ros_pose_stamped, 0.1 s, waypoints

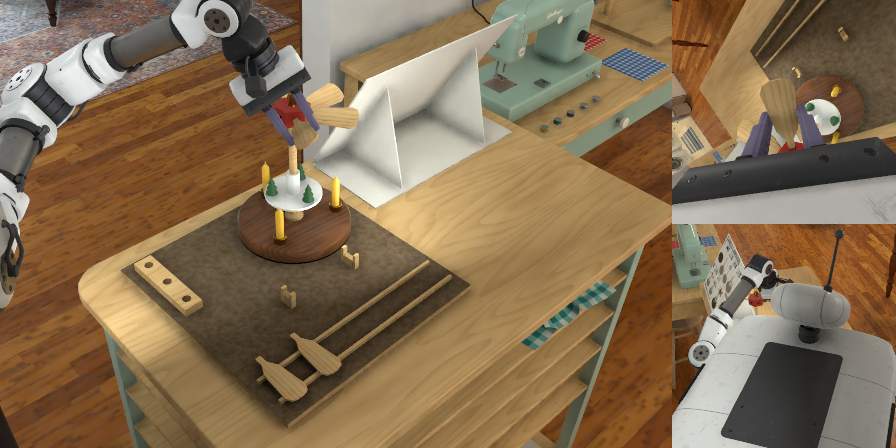R 698 248 273, 47 -10 -88, -88 -18 -45, 34. Base. Camera 594 -786 947, 12 76 -64, 99 -14 2
pose: {position: {x: 0.6979, y: 0.2477, z: 0.2735}, orientation: {x: -0.736, y: 0.631, z: -0.215, w: 0.119}}
gripper: {position: 0.0339}
base: {forward: 0.0000, left: 0.0000, turn_left: 0.000}

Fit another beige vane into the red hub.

pose: {position: {x: 0.6972, y: 0.2550, z: 0.2720}, orientation: {x: -0.733, y: 0.633, z: -0.219, w: 0.120}}
gripper: {position: 0.0000}
base: {forward: -0.0002, left: 0.0005, turn_left: 0.000}
